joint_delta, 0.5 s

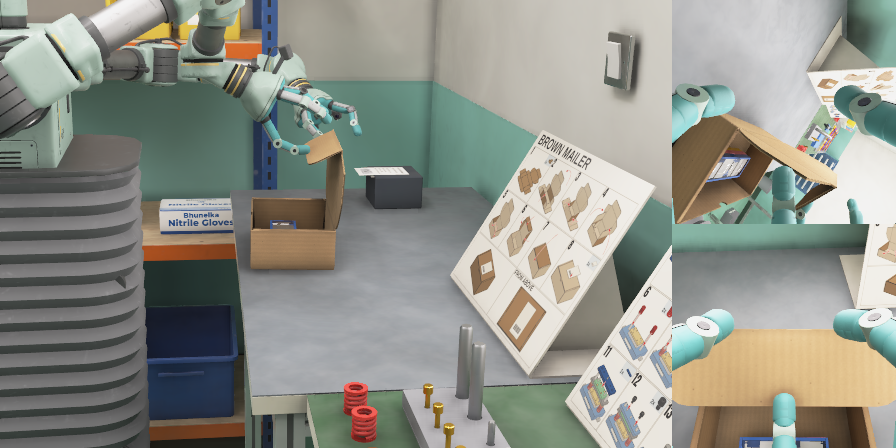R joints 123 -12 -118 105 -151 99 39, 546 97 994, 87 -8 -49, -32 -84 -43, 76, tips 0 -45 146, 38 22 146, -42 25 147. L joints 81 59 -83 71 -61 65 -37, 628 322 917, 41 -73 -55, 83 4 56, 73, tips 0 45 146, 39 -22 146, -39 -23 146. Torso joints 269. Base. Camera 287 -1612 1288, 17 95 -27, 99 -17 2

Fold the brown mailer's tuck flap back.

R537660616615596487492497t500500500i500500500m504498500 L500499500500499499501501t500501500i500500500m500500500 B500500500
